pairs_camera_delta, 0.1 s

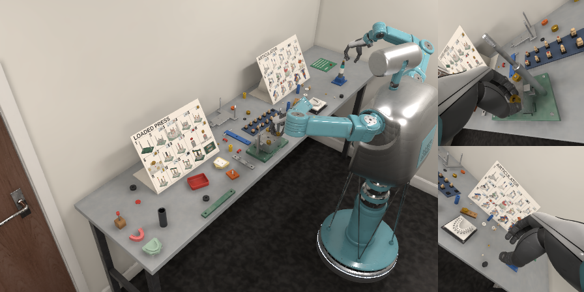R 744 -486 2266, 0 76 65, -75 -43 51, 29, tips 15 25 124, 23 69 125, 7 69 125. L 307 -67 2090, 0 76 64, 98 13 -16, 15, tips 16 -32 124, 24 -61 125, 6 -61 125. Base. Camera 1388, 0 -76 -64

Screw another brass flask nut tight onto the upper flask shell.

R: position x=+0 y=+0 z=+0 grip=-1 thumb thumb_x=+0 thumb_y=+1 thumb_z=+0 index index_x=+0 index_y=+0 index_z=+0 middle middle_x=+0 middle_y=+0 middle_z=+0 | L: position x=+1 y=+1 z=+1 rotation rx=+0.0 ry=+7.3 rz=+6.1 grip=-14 thumb thumb_x=+0 thumb_y=-7 thumb_z=-2 index index_x=-1 index_y=+4 index_z=-1 middle middle_x=+0 middle_y=+3 middle_z=-1 | base forward=+0 left=+0 turn_left=+0.0
